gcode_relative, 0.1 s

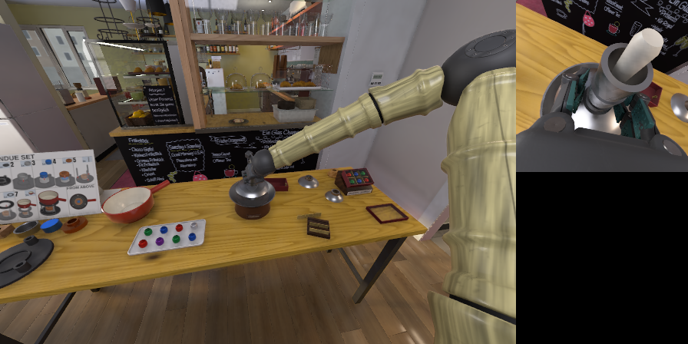R 794 -94 1004, 71 12 -70, 17 -99 0, 52. Base. Camera 139 -15 1444, 83 -14 -53, -17 -99 0

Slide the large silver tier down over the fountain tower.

G91 G1 X0.0 Y0.0 Z0.0 A0.0 B0.0 C0.0 S73.4
